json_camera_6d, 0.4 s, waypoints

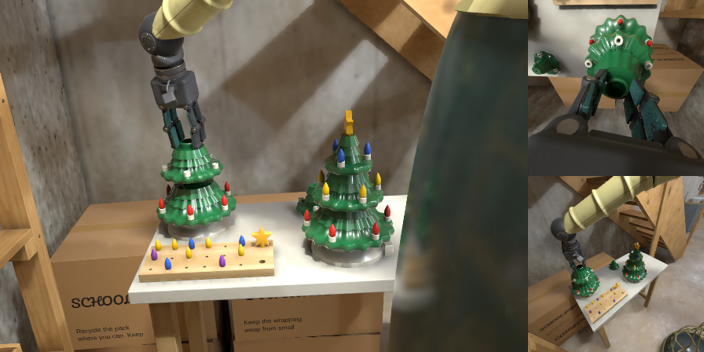R -171 -88 1013, 12 81 57, -96 -5 28, 40. Base. Camera 504, -6 -93 -36
{"arm": {"position": [-0.171, -0.088, 1.013], "rotation": [-0.256, 0.585, -0.769, -0.959, -0.053, 0.279], "gripper": 0.040}, "base": [0.000, 0.000, 0.000]}

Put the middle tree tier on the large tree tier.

{"arm": {"position": [-0.172, -0.087, 1.015], "rotation": [-0.258, 0.584, -0.770, -0.959, -0.054, 0.280], "gripper": 0.030}, "base": [0.000, 0.000, 0.000]}
